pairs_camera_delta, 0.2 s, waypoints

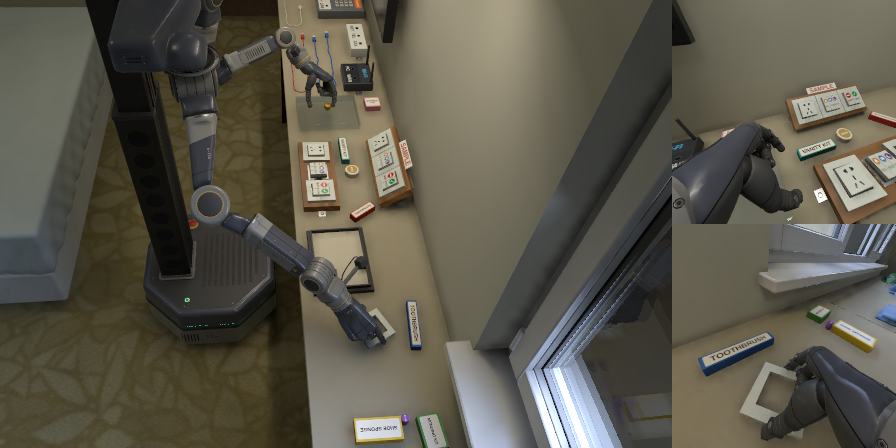R 96 271 1490, 32 40 86, 54 67 -51, 57, tips 15 -3 125, 15 93 126, 7 43 66, -10 40 59, -21 40 54. L -48 -400 1892, 1 95 32, -99 5 -11, 40, tips 15 -9 125, 15 -84 125, 6 -44 74, -10 -40 66, -21 -39 60. Base. Camera 1327, 6 -64 -77

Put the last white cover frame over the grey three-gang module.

R: position x=+0 y=-6 z=-6 grip=-15 thumb thumb_x=+0 thumb_y=+16 thumb_z=+3 index index_x=+1 index_y=-15 index_z=+1 middle middle_x=+0 middle_y=+0 middle_z=-2 ring ring_x=+0 ring_y=+1 ring_z=-2 little little_x=+0 little_y=+1 little_z=-1 | L: position x=+0 y=+0 z=+0 grip=-1 thumb thumb_x=+0 thumb_y=+0 thumb_z=+0 index index_x=+0 index_y=+0 index_z=+0 middle middle_x=+0 middle_y=+0 middle_z=-1 ring ring_x=+0 ring_y=+0 ring_z=+0 little little_x=+0 little_y=+0 little_z=+0 | base forward=+0 left=+0 turn_left=+0.0
